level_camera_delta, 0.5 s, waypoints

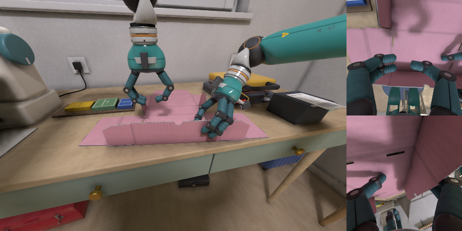R 81 196 261, -54 76 -35, 17 -31 -94, 70, tips 0 -48 143, 12 41 143, -12 39 143. L -64 144 313, 0 100 2, 100 0 7, 26, tips 0 20 130, 12 -23 134, -12 -23 134. Base. Head 0 31. Camera 988, 0 52 85, 100 0 0

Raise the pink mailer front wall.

R502518492492500496484t500513500i500495500m500496499 L493486495499488500519t500511501i500492497m500493497 B500500500
